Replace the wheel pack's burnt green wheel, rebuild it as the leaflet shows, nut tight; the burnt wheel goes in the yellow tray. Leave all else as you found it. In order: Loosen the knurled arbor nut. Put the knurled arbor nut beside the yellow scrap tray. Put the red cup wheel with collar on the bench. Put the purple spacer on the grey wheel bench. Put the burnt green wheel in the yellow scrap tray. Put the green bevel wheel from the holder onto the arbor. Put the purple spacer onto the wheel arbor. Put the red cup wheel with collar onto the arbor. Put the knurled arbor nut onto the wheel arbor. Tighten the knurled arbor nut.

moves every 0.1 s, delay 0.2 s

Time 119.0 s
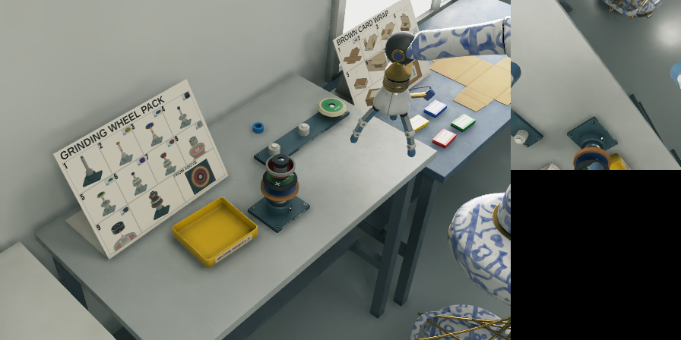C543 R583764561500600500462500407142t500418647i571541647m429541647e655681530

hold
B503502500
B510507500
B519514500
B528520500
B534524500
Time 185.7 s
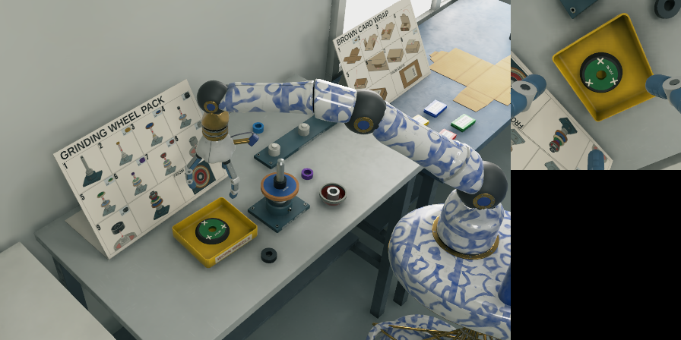C543 R480778540499600500468500405102t500441647i551530647m449530647e559719526

R540484536
R542491537
R542496537
R542499537
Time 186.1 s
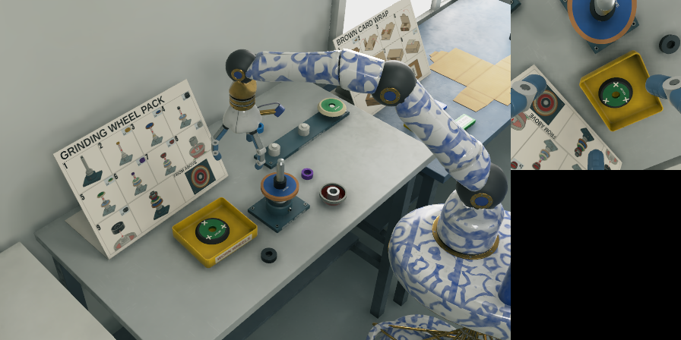C543 R496769554499600500468500405102t500441647i551530647m449530647e573704530

R542500537
R541500538
R540500539
R538502541
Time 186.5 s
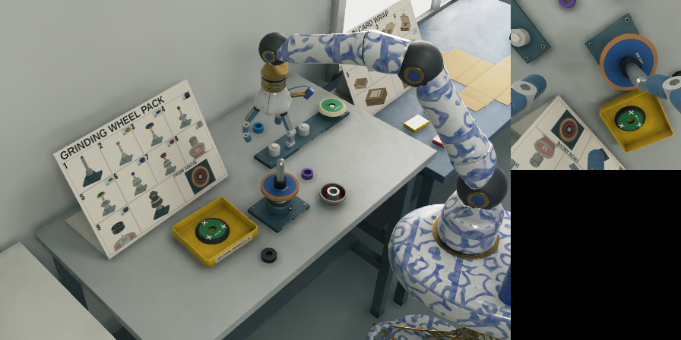C543 R514769570499600500468500405102t500441647i551530647m449530647e586694534

R536504543
R532506545
R530508546
R527509548
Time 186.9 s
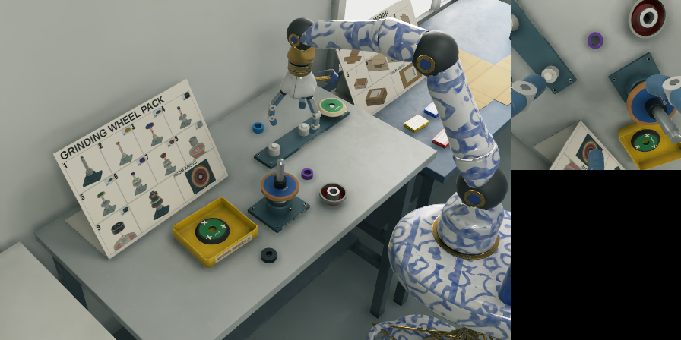C543 R531770588499600500468500405102t500441647i551530647m449530647e594691539

R524510550
R523511551
R522511550
R522511550e496518526
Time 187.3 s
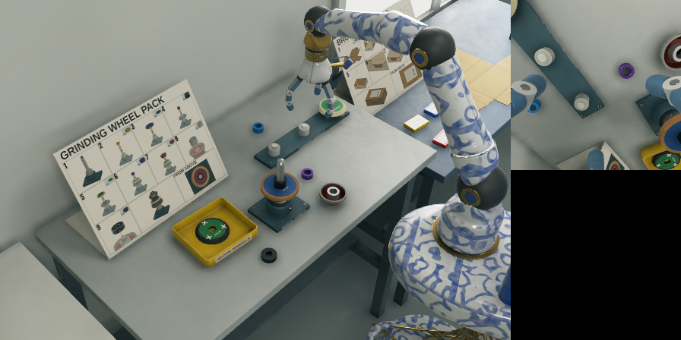C543 R542774609500600499468499405102t500441647i551530647m449530647e595694548

R522512550
R522512550
R522512550
R522514549
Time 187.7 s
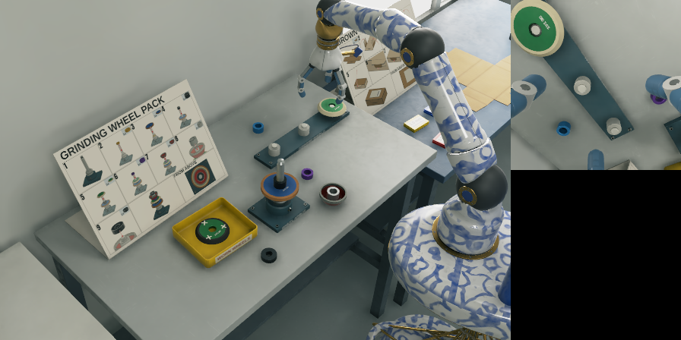C543 R552779630500600499468499405102t500441647i551530647m449530647e594702560

R520519546
R516531537
R512541526
R506540514
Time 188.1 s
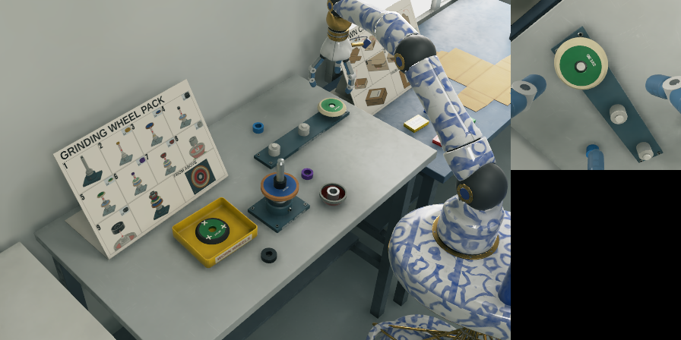C543 R561787651500600499468499405102t500441647i551530647m449530647e595716576

R501531505
R499517500
hold
hold
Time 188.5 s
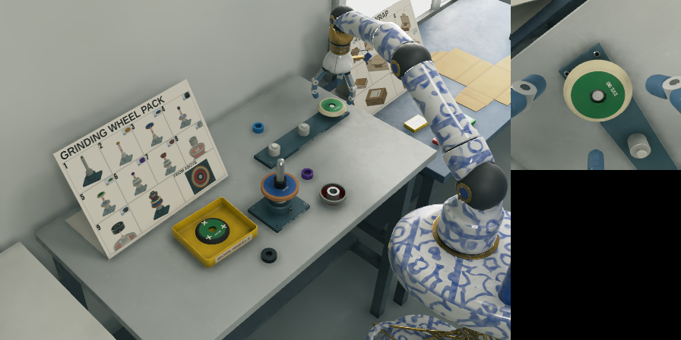C543 R564802656500600499468499405102t500441647i551530647m449530647e595725582

hold
R497507498
R495515497
R496521497
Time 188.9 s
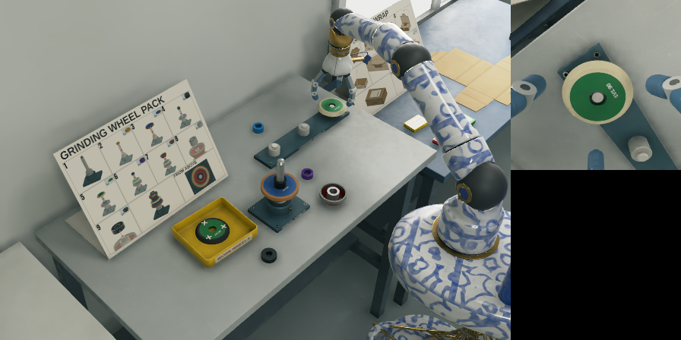C543 R564803656500600500468500405102t500441647i551530647m449530647e595725582

R498521499
R500518500
R500513500
R500507500
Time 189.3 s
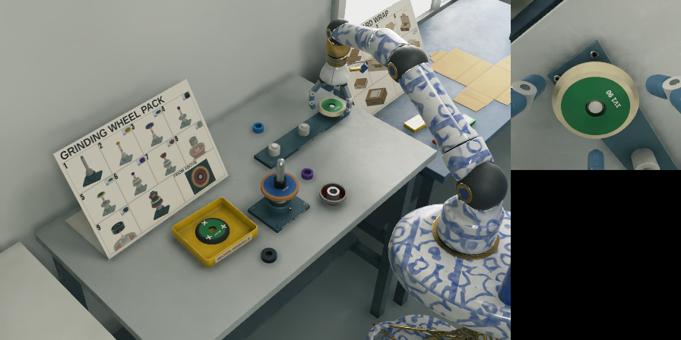C543 R562811655500600500468500405102t500441647i551530647m449530647e594727583

R500502500
hold
hold
Rt500507500i496497500m504498500
hold
